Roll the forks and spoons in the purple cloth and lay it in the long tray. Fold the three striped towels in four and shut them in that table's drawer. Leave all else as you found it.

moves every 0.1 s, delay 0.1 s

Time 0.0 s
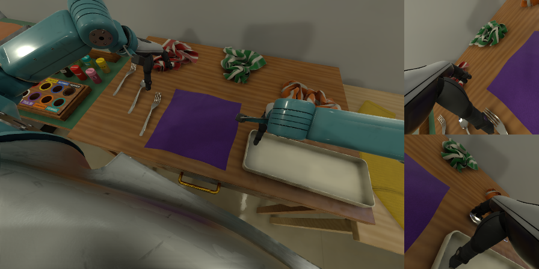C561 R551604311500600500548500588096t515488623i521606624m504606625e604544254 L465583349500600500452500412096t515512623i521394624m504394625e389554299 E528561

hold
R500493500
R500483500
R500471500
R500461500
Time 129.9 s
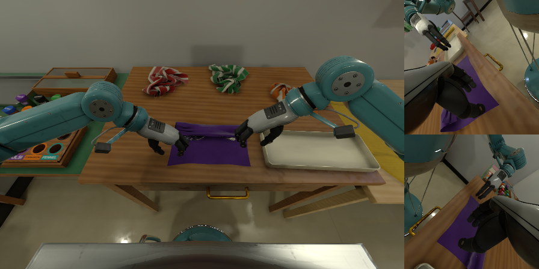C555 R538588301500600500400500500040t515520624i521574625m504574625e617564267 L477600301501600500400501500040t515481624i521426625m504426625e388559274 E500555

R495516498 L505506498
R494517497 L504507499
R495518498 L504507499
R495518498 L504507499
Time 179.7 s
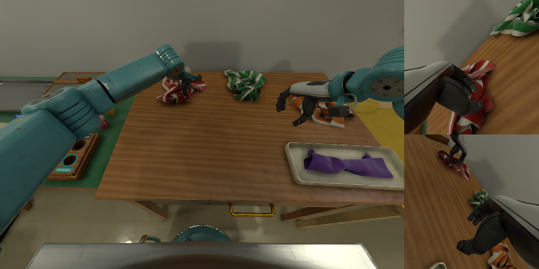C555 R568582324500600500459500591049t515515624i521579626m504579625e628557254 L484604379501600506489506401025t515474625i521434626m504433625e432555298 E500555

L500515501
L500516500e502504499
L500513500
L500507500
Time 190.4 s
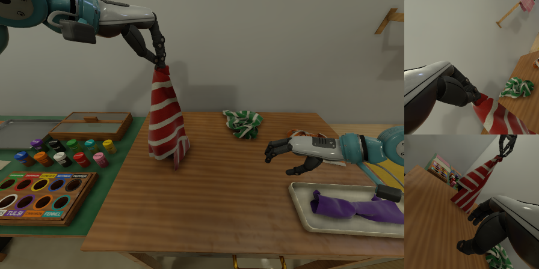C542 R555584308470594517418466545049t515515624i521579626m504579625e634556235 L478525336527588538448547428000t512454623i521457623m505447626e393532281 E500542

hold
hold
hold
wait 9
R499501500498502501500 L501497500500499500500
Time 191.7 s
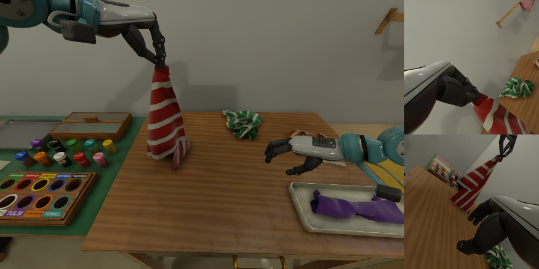C542 R555584308470594517418466545049t515515624i521579626m504579625e634556235 L478525336527588538448547428000t512454623i521457623m505447626e393532281 E500542

R499501501495504502500 L501493499501497499500
R499502502493506504500 L502488498501495499500
R499503502492507505500 L503485498501494500500
R499503502491508506500 L504485498501494500500
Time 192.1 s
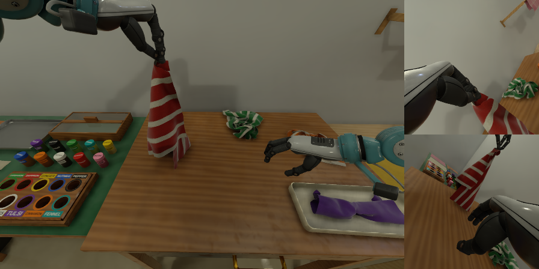C542 R555584308467594512422466553049t515515624i521579626m504579625e634557236 L478521336526588540452548426000t512454623i521457623m505447626e394531281 E500542

R499503503490508506500 L503485498501494499500
R498503503490508506500 L503486498501494499500
R498503503491508506500 L503486498502494500500
R498503502491509505500 L504486498502494500500
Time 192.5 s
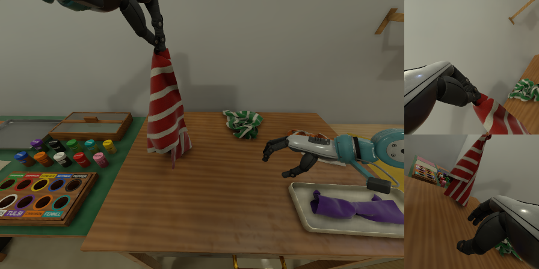C542 R554586309460591503432468566049t515515624i521579626m504579625e633558236 L479515335523587544459549423000t512454623i521457623m505447626e398526283 E500542

R498503502491509505500 L504487498501493499500
R497502502491508506500 L503488498501493499500
R497502502491508506500 L503489498501494500500
R497503502490508506500 L504490498501494500500
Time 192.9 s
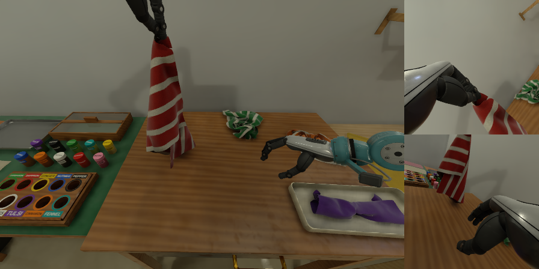C542 R553587310452588496444473578049t515515624i521579626m504579625e633559237 L481510335519586547467551420000t512453623i521457623m505447626e401521284 E500542

R497503502490509506500 L504490498501494500500
R497502503491509505500 L504491498502494499500
R497502502491508505500 L504492498502493499500
R496502501493509507500 L504493498501492500500
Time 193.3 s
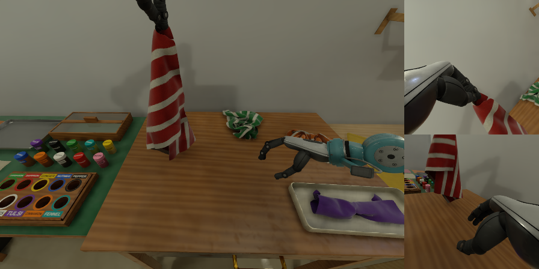C542 R551587311444582491456480588049t515515624i521579626m504579625e633560237 L482506334516585551475553419000t512453623i521457623m505447626e405517285 E500542

R497503501495510508500 L505494498500491500500
R497503501496510508500 L505494498501490500500
R496503501497510508500 L505494498501489501500
R495503501497510508500 L505494498501489501500e515483499
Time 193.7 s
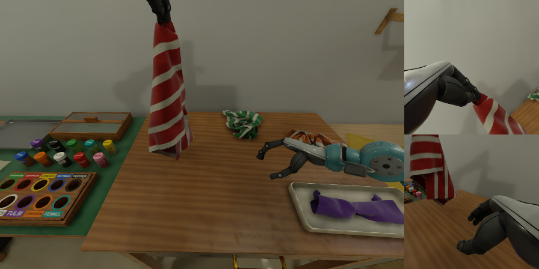C542 R549588311434575493471483594049t515515624i521579626m504579625e633560236 L484503333509584553486554417000t512453623i521457623m505447626e411512286 E500542

R495503501497511508500 L505494498501490500500
R494502500497511509500 L505494498501490500500
R494502500496510509500 L505495499501489500500e517483497
R494502501496510509500 L506495499501489500500e515479493
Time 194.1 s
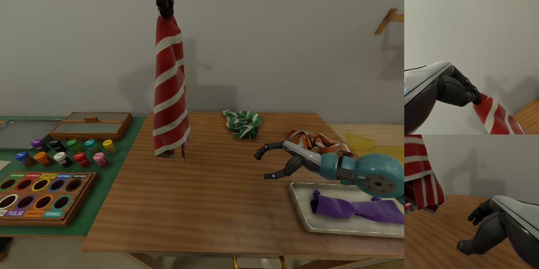C542 R546589312425566501488485598049t515515624i521579626m504579625e633560233 L486501333500584555499555416000t512453623i521457623m505447626e418506286 E500542

R494503501497510508500 L506495498501489500500e515478491
R493503500497510508500 L505496498501490500500e515479490
R492502500496511508500e490526491 L505496498501490500500e516480489
R492502500496511509500 L506497498501490500500e517481490
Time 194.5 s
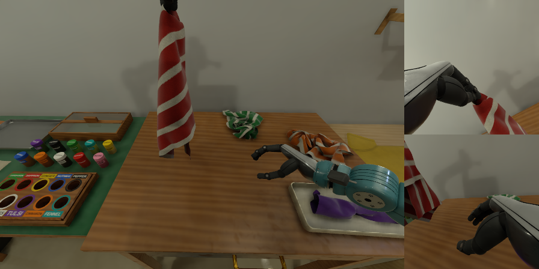C542 R543590312418556509504490599049t515515624i521579626m504579625e632567231 L487499332491583555512556418000t512453623i521457623m505447626e424497283 E500542

R492502501497511509500 L506497498501489501500e519481489
R492503501497511508500 L506498499500489501500e520483489
R492502500497510508500 L506498499500490500500e518484488
R494502500497508506500 L504499499501492500500e515488491
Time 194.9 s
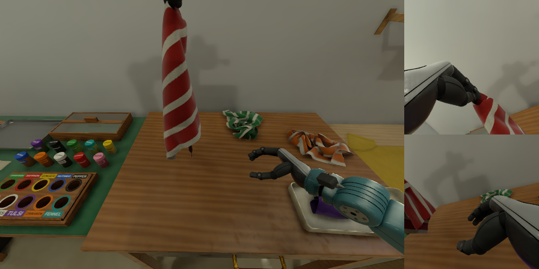C542 R540590313414547520521496598049t515515624i521579626m504579625e625581226 L490498331482582554524557421000t512453623i521457623m505447626e432489278 E500542

R496501500498505504500 L502499499501495500500e510492493
R498501500499502502500 L501500500
hold
L500500500500500500500
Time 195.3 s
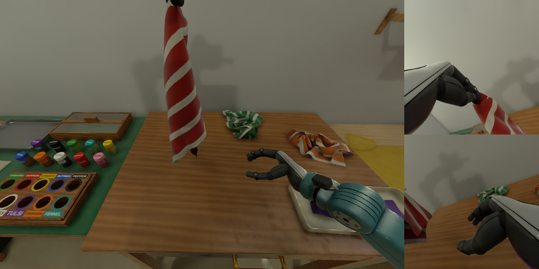C542 R538591313413542524527500596049t515515624i521579626m504579625e619589223 L490498331479582553530557424000t512453623i521457623m505447626e436485275 E500542

R499500500500500500500 L500500499
hold
R500500500
hold
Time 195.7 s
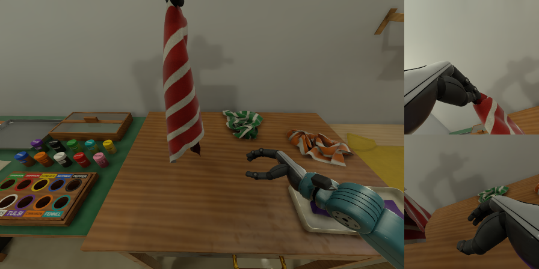C542 R538591313413542524527500596049t515515624i521579626m504579625e619589223 L490498331479582553530557424000t512453623i521457623m505447626e437485275 E500542

hold
hold
hold
hold
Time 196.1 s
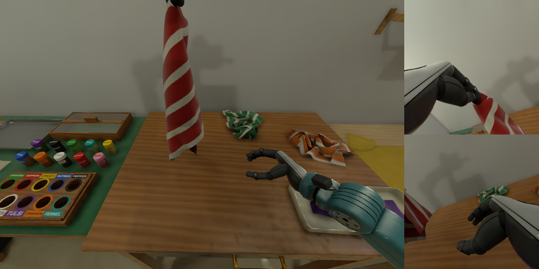C542 R538591313413542524527500596049t515515624i521579626m504579625e619589223 L490498331479582553530557424000t512453623i521457623m505447626e437485275 E500542

hold
hold
hold
hold
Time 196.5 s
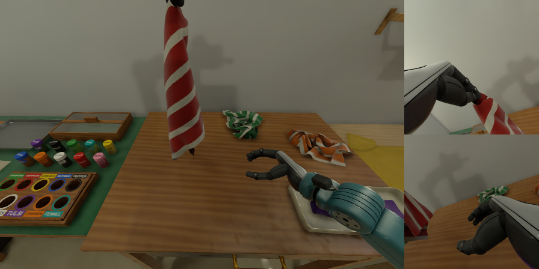C542 R538591313413542524527500596049t515515624i521579626m504579625e619589223 L490498331479582553530557424000t512453623i521457623m505447626e437485275 E500542

hold
hold
hold
hold
